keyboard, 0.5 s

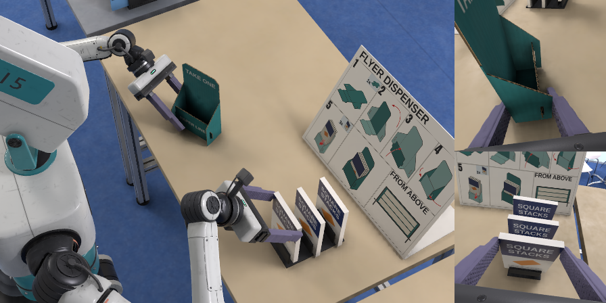R 102 1410 871, 66 68 34, 45 0 -89, 104. L -124 1549 1260, 63 61 -47, -60 1 -80, 58. Base. Camera 1573, -1 80 60, 100 1 0

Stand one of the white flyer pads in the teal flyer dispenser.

R> a29 r56 w51 q4 x6 L> x4
